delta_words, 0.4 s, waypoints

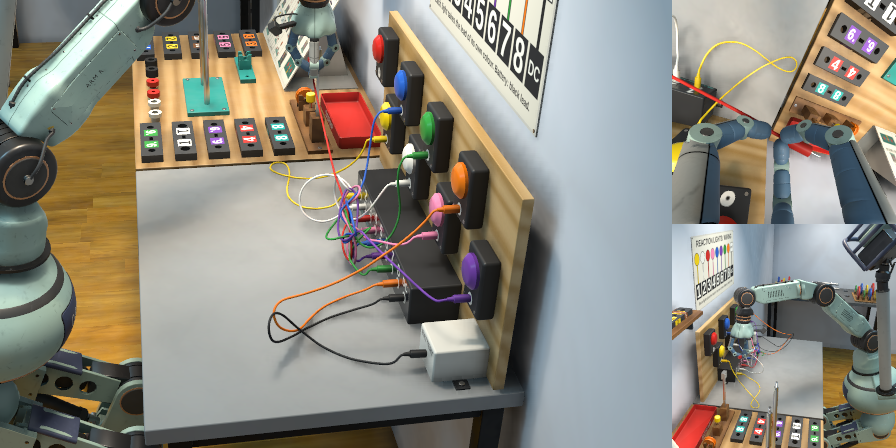R -21 755 1854, 0 99 13, -7 -13 99, 11, tips 0 -24 135, 8 0 135, -8 1 135. Base. Camera 988, 2 52 86, 100 -4 0

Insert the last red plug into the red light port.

R right 20 down 1 near 11 tipaway 1 cw 25 close 2t500500500i486499491m514498492 B500500500
